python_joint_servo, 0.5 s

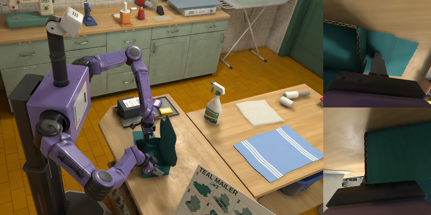R joints 75 37 70 110 -143 -64 100, 527 -63 879, 66 21 -72, -33 94 -4, 14. L joints 99 41 52 111 -77 -67 105, 430 166 866, 0 0 -100, -31 95 0, 0. Torso joints 823. Base. Camera 496 -1104 2111, 0 79 -62, 99 7 9
right.servo_j([1.309, 0.650, 1.225, 1.913, -2.499, -1.121, 1.753])
right.gripper.move(0.014)
left.servo_j([1.727, 0.713, 0.900, 1.931, -1.342, -1.167, 1.841])
left.gripper.move(0.000)
torso.move(0.823)
base.move(0.000, 0.000, 0.000)

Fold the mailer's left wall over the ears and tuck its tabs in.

right.servo_j([1.280, 0.635, 1.218, 1.887, -2.559, -1.114, 1.781])
right.gripper.move(0.011)
left.servo_j([1.822, 1.029, 0.815, 2.079, -1.385, -1.217, 1.693])
